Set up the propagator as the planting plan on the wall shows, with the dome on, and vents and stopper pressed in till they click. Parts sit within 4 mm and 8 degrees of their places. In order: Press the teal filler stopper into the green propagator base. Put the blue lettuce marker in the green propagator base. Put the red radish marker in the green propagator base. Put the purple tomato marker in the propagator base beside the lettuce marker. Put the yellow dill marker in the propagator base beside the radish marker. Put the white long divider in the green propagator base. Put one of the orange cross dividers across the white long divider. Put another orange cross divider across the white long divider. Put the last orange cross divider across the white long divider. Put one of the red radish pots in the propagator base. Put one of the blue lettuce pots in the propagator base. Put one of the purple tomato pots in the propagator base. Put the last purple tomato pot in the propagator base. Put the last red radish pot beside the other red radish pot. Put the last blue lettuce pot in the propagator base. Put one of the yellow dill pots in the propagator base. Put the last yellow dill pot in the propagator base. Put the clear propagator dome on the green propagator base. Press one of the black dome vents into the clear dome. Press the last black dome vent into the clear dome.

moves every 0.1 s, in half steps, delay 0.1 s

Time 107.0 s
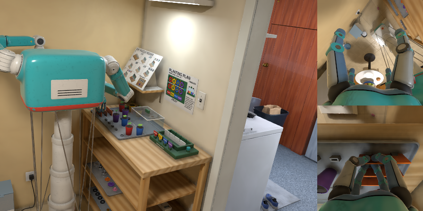C519 R408706783500600500523500597007t500490624i512500623m500511624r488500624e458649729 L311627721500600499585500552126t500573623i573500623m500427623r427500623e261577670

Ri495500500m500500499
R500484500t500505498i495500497m500493497r507500497
R501458498t500513493i483500489m500481489r520500489
R513436487500504500500t500520487i474500479m500471479r529500479
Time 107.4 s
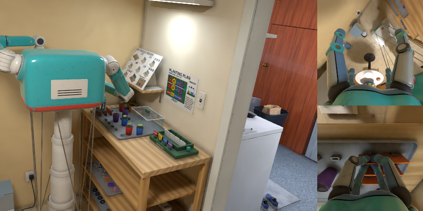C519 R408704783500600500523500597007t500490623i509500623m500511623r489500623e458649729 L311627721500600499585500552126t500573623i573500623m500427623r427500623e261577670

R533426467500508500500t500521485i472500477m500470476r530500476
R554428448500514500500t500520486i473500478m500471478r529500477
R567436435500524500500r528500478e580480463
R574446429500528500500e598456462
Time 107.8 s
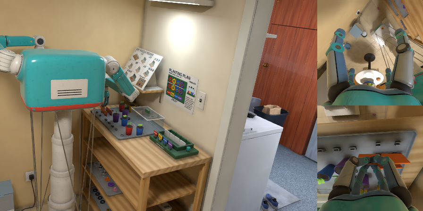C519 R416689774500600500531500595002t500492622i508500622m500508622r492500622e467646726 L311627721500600499585500552126t500573623i573500623m500427623r427500623e261577670

R578454428500528500500e599446458
R579460428498530500500e595442449
R582464429498530500500e588438438
R584468429498528500500e577446424
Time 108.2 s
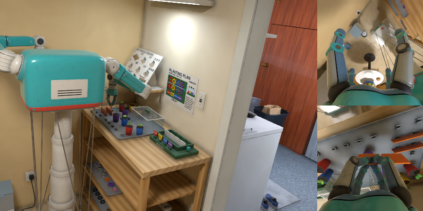C519 R433680759500600501551500586002t500492622i508500622m500508622r492500622e489636716 L311627721500600499585500552126t500573623i573500623m500427623r427500623e261577670

R586472430498528500500
R589476432500530498500
R589478434500530498500
R591482433500530498500
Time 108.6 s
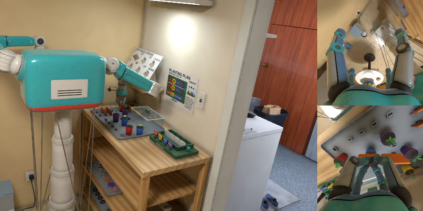C519 R452674744500600500569500573002t500492622i508500622m500508622r492500622e504625697 L311627721500600499585500552126t500573623i573500623m500427623r427500623e261577670

R591486433500528498500e519476372
R591488433500528500500i473500479m501471477e502486368
R593490433500530500500e491480375
R593494433500530498500e476492382
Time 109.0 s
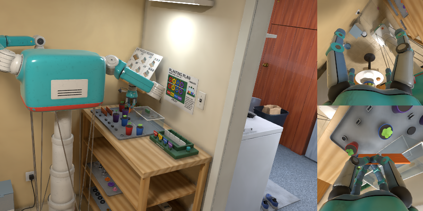C519 R472672730499600500583501556002t500492622i508500622m500508622r492500622e508620669 L311627721500600499585500552126t500573623i573500623m500427623r427500623e261577670

R592496435500528498500e462508392
R592500435498528499500e452522402
R591502433498528499500m501471477e448522418
R591504433500530498500m501471477e447524432
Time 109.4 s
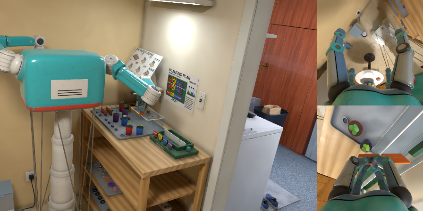C519 R492671716499600500593501537002t500492622i508500622m500508622r492500622e501620645 L311627721500600499585500552126t500573623i573500623m500427623r427500623e261577670

R592506435500530498500m501471477e452520446
R592510435498528500500m502471477e458522461
R589512434498528500500i474500480m502471477e465520473
R590516436500528498500m502471477e475514479
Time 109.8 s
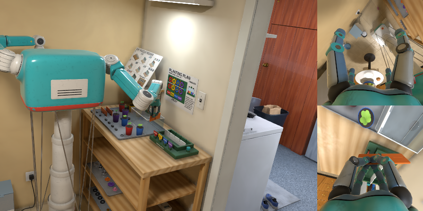C519 R512673701499600500599501516002t500492622i508500622m500508622r492500622e490625633 L311627721500600500585500552126t500573623i573500623m500427623r427500623e261577670

R590518436500528498500t501519487m502471477e480520492
R590520436500528498500t501519487m502471477e488516501
R588524436500528498500t501519487m502471477
R588528438500526498500t501519487m502471477
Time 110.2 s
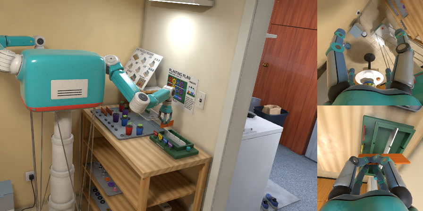C519 R532678687499600500600501494002t500492622i508500622m500508622r492500622e486628630 L311627721500600500585500552126t500573623i573500623m500427623r427500623e261577670

R586532438500522498500t501519487m502471477e509514522
R576534447500516500500t501519486m502471476r528500477e509520529
R554540460t501519486m502471476
R532530478t501519486m502471476
